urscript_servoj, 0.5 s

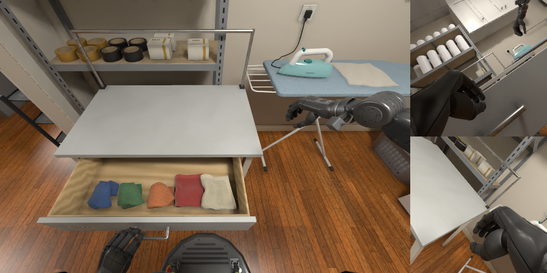R joints 44 74 -42 110 77 -44 3, 493 -318 975, 21 12 -97, 86 46 24, 18, tips 15 31 125, 21 63 126, 4 63 125, -13 63 122, -27 65 109. L joints 16 61 -118 109 -107 -94 131, 164 209 780, 79 -31 -53, -48 21 -85, 2, tips 15 -38 124, 21 -55 125, 4 -56 126, -13 -56 122, -28 -58 109. Torso joints 301. Base. Head 0 49. Camera 84 -1 1386, 64 0 -77, 0 -100 0
servoj([0.7740, 1.2978, -0.7356, 1.9206, 1.3509, -0.7710, 0.0525]) # right
rq_move(208) # right
set_thumb([0.015, 0.031, 0.125]) # right
set_index([0.021, 0.063, 0.126]) # right
set_middle([0.004, 0.063, 0.125]) # right
set_ring([-0.013, 0.063, 0.122]) # right
set_little([-0.027, 0.065, 0.109]) # right
servoj([0.2855, 1.0648, -2.0649, 1.9070, -1.8758, -1.6410, 2.2778]) # left
rq_move(250) # left
set_thumb([0.015, -0.038, 0.124]) # left
set_index([0.021, -0.055, 0.125]) # left
set_middle([0.004, -0.056, 0.126]) # left
set_ring([-0.013, -0.056, 0.122]) # left
set_little([-0.028, -0.058, 0.109]) # left
set_torso([0.301])
set_base([0.000, 0.000, 0.0000])
set_head([-0.0014, 0.8486])

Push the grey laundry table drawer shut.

rq_move(209) # right
set_ring([-0.012, 0.064, 0.122]) # right
set_little([-0.028, 0.066, 0.109]) # right
servoj([0.2826, 1.0489, -2.0561, 1.8866, -1.8575, -1.6412, 2.2874]) # left
set_middle([0.004, -0.056, 0.125]) # left
set_little([-0.028, -0.059, 0.109]) # left
set_base([0.000, 0.000, -0.0001])
